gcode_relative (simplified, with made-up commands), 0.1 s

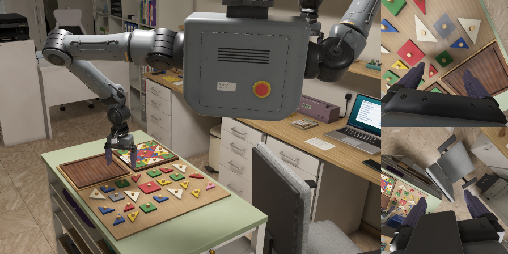R 496 -219 531, 0 0 -100, 0 -100 0, 94. L 216 462 108, 0 0 -100, 8 100 0, 94. Base. Camera -1138 -34 866, 91 15 -39, 17 -99 2

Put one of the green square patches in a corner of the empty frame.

T2 G91 G1 X0.0 Y0.2 Z-15.5 A-0.1 B0.0 C0.2 S54.0
